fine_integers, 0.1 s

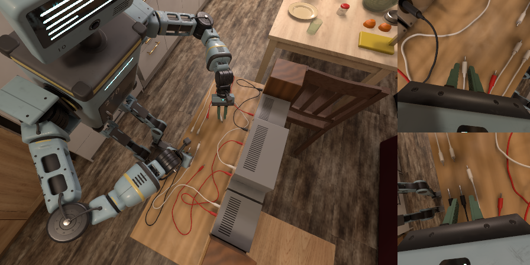R 450 -88 49, 1 49 -87, 100 -2 0, 25. L 523 190 18, 22 -46 -86, -91 -42 0, 21. Base. Camera 641 -306 844, -21 39 -90, 90 43 -2
45048,-8755,4861,-19541,-19122,-5179,2518,52283,19006,1785,23518,-15024,6396,2118,0,0,0

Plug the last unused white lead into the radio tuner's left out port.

44663,-8789,3962,-19159,-19424,-5018,2518,51610,17903,3684,23360,-15212,6354,2118,-14,3,1
